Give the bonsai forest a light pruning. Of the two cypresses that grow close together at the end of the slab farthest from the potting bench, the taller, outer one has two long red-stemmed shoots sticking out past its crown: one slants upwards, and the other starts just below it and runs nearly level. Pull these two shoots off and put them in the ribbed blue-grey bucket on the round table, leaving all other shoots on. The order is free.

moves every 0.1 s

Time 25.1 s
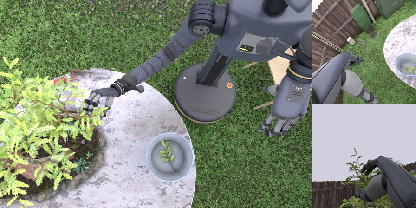C577 R442717292462499407452415520044t515517624i524576625m506576625r490540566l479539560e519774383 L576653283500600500517500599096t515512623i521394624m504394625r487393622l472396602e657631312

Rt500505500i500495500m500495500
Rt500504500i500495500m500495500
Rt500504500i500495500m500495500
Rt500504500i500495500m500495500
Rt500504500i500495500m500495500
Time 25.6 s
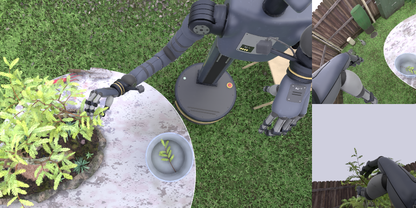C577 R442717292462499407452415520029t515524624i524568625m506568626r490540566l479539560e519774383 L576653283500600500517500599096t515512623i521394624m504394625r487393622l472396602e657631312

Rt500504500i500495500m500495500
Rt500505500i500495500m500495500
Rt500505500i500495500m500495500
Rt500505500i500494500m500495500
Rt500505500i500494500m500494500
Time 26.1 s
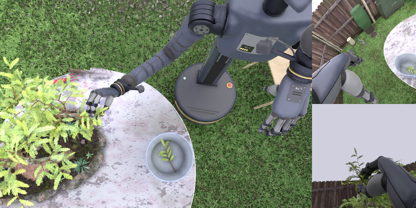C577 R442717292462499407452415520014t515531624i524560626m506560626r490540566l479539560e519774383 L576653283500600500517500599096t515512623i521394624m504394625r487393622l472396602e657631312

Rt500505500i500494500m500494500
Rt500505500i500494500m500494500
Rt500505500i500494500m500495500
Rt500505500
Rt500506498i499496498m500496498
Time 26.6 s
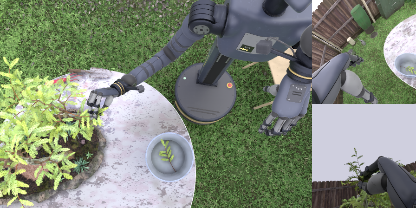C577 R442717292462499407452415520000t515537625i524551626m506553627r490540566l479539560e519774383 L576653283500600500517500599096t515512623i521394624m504394625r487393622l472396602e657631312

Rt501517493i497492496m499491494r500500498l500501498
Rt503527487i496488494m499486491r500500497l501500497
Rt504529485i497488494m499484490r500500497l501500497
R500500500t504528486i498487494m500483490r500500497l501501497
R503499499t505529485i497486493m500482489r500500497l501500498
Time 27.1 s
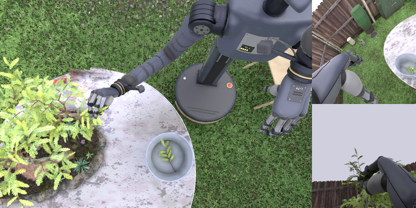C577 R443716291462500407452415520000t515542623i525548624m505553626r490540563l479539556e519774383 L576653283500600500517500599096t515512623i521394624m504394625r487393622l472396602e657631312

R507498499i495488494m499481488r500500497l500500498
R511495499r500500497l500500498
R515494498t507527486i498486493l500500498
R518493497i501486493r500501497l500501498
R522491495m498483490l500501498
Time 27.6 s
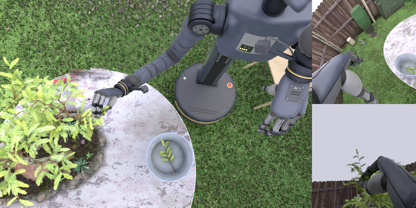C577 R448715291462499407452415520000t514543622i520548624m506551625r490540558l479540553e524776380 L575653284500600500517500599096t515512623i521394624m504394625r487393622l472396602e657631312

R523492496i499485493
R522493496t504520491i497489495m498486492r499501499l500501499
R513496498t505517493m498487492
R504499499t505518492r500501499l500501499
R500500500t506519492m498486492r500502499
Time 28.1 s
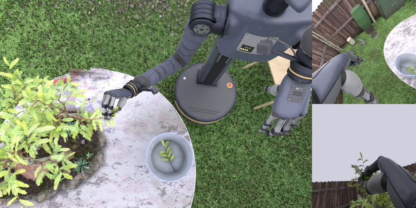C577 R456712289462499407452415520000t514543622i522549625m507551625r490541556l478542551e532778375 L576653283500600500517500599096t515512623i521394624m504394625r487393622l472396602e657631312

Rt506520491
R502499500500499500500t506521490i498487494m498485491
R512497497502496501500t507522490
R523493494505492501500t507523489m499484490
R532492492507489500500t507524489i493488494
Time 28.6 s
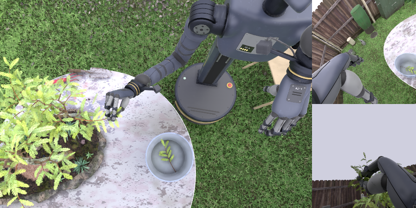C577 R462711287468503405451414514000t514543623i526548624m506551625r490543556l478542550e531777378 L576653283500600500517500599096t515512623i521394624m504394625r487393622l472396602e657631312

R537494489509487499500t508525487i493487493m499483489
R538500486511486498500t508528486i493485492m499482488
R535506484511487496500t509527486i496483492e489498507
R530514482511488494500
R526520480511489493500
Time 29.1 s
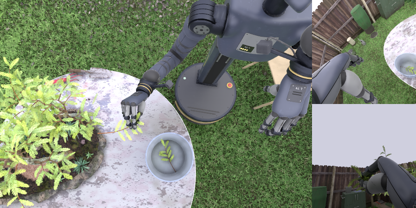C577 R482713280492522403446417486000t514543623i523548625m506551625r490543556l478542550e527777381 L576653284500600500517500599096t515512623i521394624m504394625r487393622l472396602e657631312

R524523480512490493500
R523525480512490492500
R523527480512490491500
R522528480512491491500t509528486i495482491m498481488
R522528481512492491500e495499493
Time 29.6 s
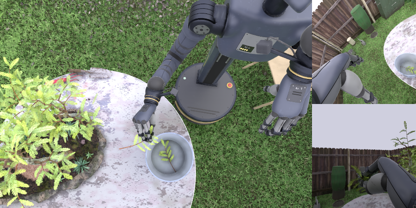C577 R495728269514543411439433458000t514543623i523548625m506551625r490543556l478542550e526776379 L576653284500600500517500599096t515512623i521394624m504394625r487393622l472396602e657631313

R522528481512492490500e489497494
R521529481513493490500e491497491
R520529480513493490500e497498487
R521530480512493490500e501498484
R522530480512493490500e501498483
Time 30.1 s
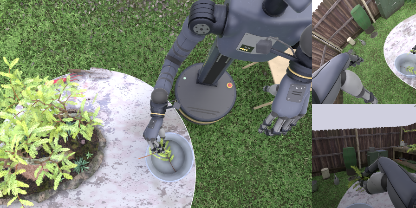C577 R508745258536557426436457436000t515543623i524548625m506551626r490543556l478542550e523775373 L576653284500600500517500599096t515512623i521394624m504394625r487393622l472396602e657631313

R523529480513493490500e501498481
R522528481513494491500e502497480
R518523484511495493500e502497483
R513517488508496495500t510528486i494482490e502497487
R507509494504498497500e501498493
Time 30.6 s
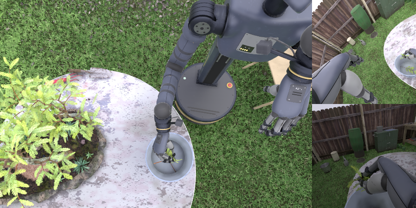C577 R519759250552565444439482423000t515543623i523548625m506551626r490543556l478542550e524774364 L576653283500600500517500599096t515512623i521394624m504394625r487393622l472396602e657631313

hold
hold
hold
hold
hold
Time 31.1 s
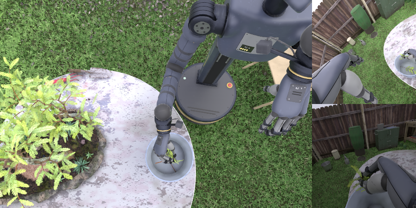C577 R520760249553565445439483422000t515543623i523548625m506551626r490543556l478542550e524774363 L576653284500600500517500599096t515512623i521394624m504394625r487393622l472396602e657631313

R500511498504499499500
R500524496509499498500
R500536495513499499500e498498493
R501544495515498499500t511527486i494480489m498481487e499497491
R501548494514498499500
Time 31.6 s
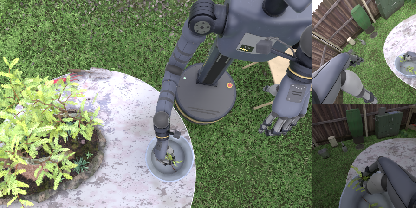C577 R520778248556573461441501419000t515543623i523548625m506551626r490543556l478542550e523773360 L576653283500600500517500599096t515512623i521394624m504394625r487393622l472396602e657631313

R501549495513498500500e487494496
R500549496511498501500
R499549497510498501500e488495495
R500549498508498502500e489495495
R500547498507498503500
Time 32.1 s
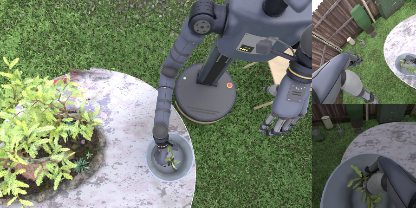C577 R520805246555580478444516418000t515543623i523548625m506551626r490543556l478542550e517770358 L576653283500600500517500599096t515512623i521394624m504394625r487393622l472396602e657631313

R500541498505499502500e494495493
R501532498503499502500e494495494
R500523500502499502500
R500516501502500501500
R500508500
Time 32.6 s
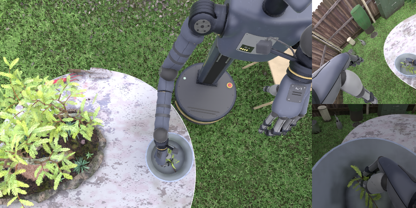C577 R520820246554583483445519419000t515543623i523548625m506551626r490543556l478542550e516768354 L576653283500600500517500599096t515512623i521394624m504394625r487393622l472396602e657631313

Rt512527486i494479488
hold
hold
Rt507514495i497489495m499490494
Rt501500500i501500500m500500501
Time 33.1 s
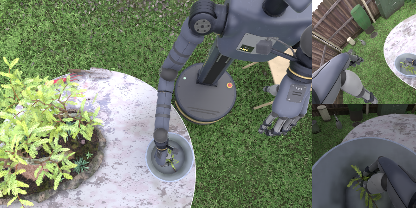C577 R520820246554583483445519419000t514542623i522548625m505551626r490543556l478542550e516768354 L576653283500600500517500599096t515512623i521394624m504394625r487393622l472396602e657631312

Rt500498500i500501500m500501500
Rt500497500i500502500m501503500
Rt500496500i500503500m500504499
Rt501491500i501511500m500510499r500499502l500499501
Rt501481500i500518500m500516499r500497503l501498505
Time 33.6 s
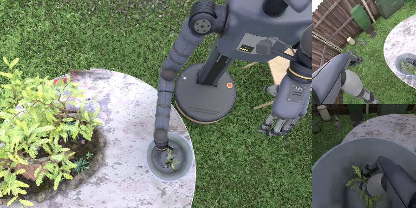C577 R520820246554583483445519419009t515535623i524557625m506559625r490542557l478541551e516768354 L576653283500600500517500599096t515512623i521394624m504394625r487393622l472396602e657631312

Rt501478501i500523500m500521500r500498506l500499504
Rt500485501i500517500r500499504l501498504
Rl500499504
Rm501502500r500500502l501499504
Rr500500502
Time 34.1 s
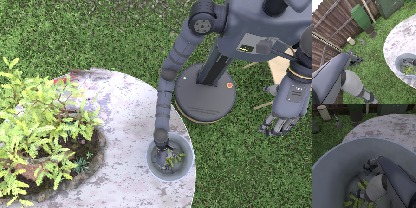C577 R520820246554583483445519419046t515516624i524577625m506577625r490540563l479539558e516768354 L576653283500600500517500599096t515512623i521394624m504394625r487393622l472396602e657631312

Rr500500502
Rr500500502l500500501
Rr500500502
R500499500r500500502
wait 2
R500499500
hold
R500497500
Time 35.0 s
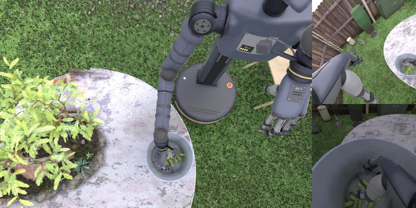C577 R520820246554583483445519419046t515516624i524577625m507577625r490540566l479539560e516768354 L576653283500600500517500599096t515512623i521394624m504394625r487393622l472396602e657631312

R500493501
R499486502
R499477502
R498466502e493498503
R497455504e491497502
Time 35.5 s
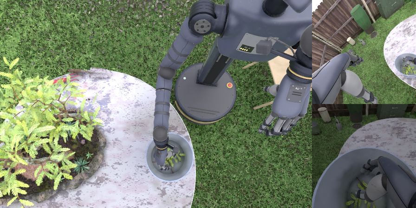C577 R519807247553583483445519419046t515516624i524577625m507577625r490540566l479539560e513767356 L576653283500600500517500599096t515512623i521394624m504394625r487393622l472396602e657631312

R497448505e488494500
R498445504e487492497
R497445504e487490493
R497446504e487489491
R497452504e488489490
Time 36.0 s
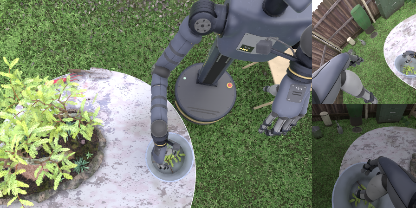C577 R517777249553583482444519419046t515516624i524577625m507577625r490540566l479539560e506763354 L576653283500600500517500599096t515512623i521394624m504394625r487393622l472396602e657631313

R498462503e491490490
R499476501e495493493
R500490500
R500498500
hold
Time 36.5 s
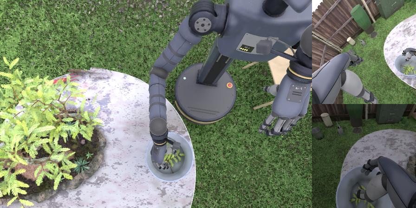C577 R517768250553583483445519419046t515516624i524577625m507577625r490540566l479539560e504760351 L576653283500600500517500599096t515512623i521394624m504394625r487393622l472396602e657631313

hold
hold
hold
hold
hold
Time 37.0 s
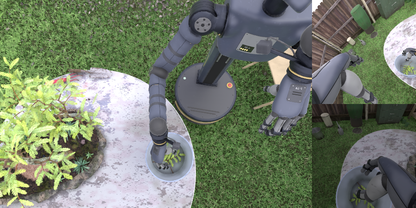C577 R517768250553583483445519419046t515516624i524577625m507577625r490540566l479539560e504760351 L576653283500600500517500599096t515512623i521394624m504394625r487393622l472396602e657631313

done
